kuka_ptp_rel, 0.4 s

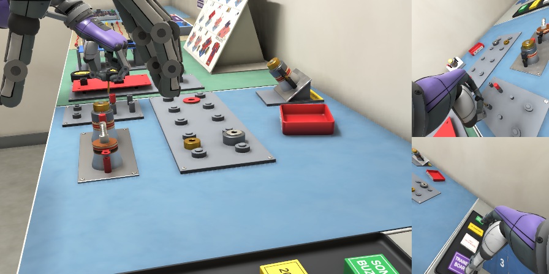R joints 45 118 17 118 107 -67 35, 450 -316 210, 0 0 -100, 100 0 0, 96, tips 15 -12 123, 21 106 124, 4 106 125, -13 107 122. L joints 138 89 -91 114 95 -63 -1, 481 351 52, 0 0 -100, -90 43 0, 1, tips 17 -35 106, 18 -56 108, 6 -46 63, -10 -44 56. Torso joints 277. Base. Camera 457 -708 302, 20 92 -34, 97 -22 -4

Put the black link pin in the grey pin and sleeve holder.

L: PTP_REL {A1 -1.78, A2 3.58, A3 -0.96, A4 3.55, A5 -3.00, A6 8.02, A7 -0.52}
L: GRIP(0.0)
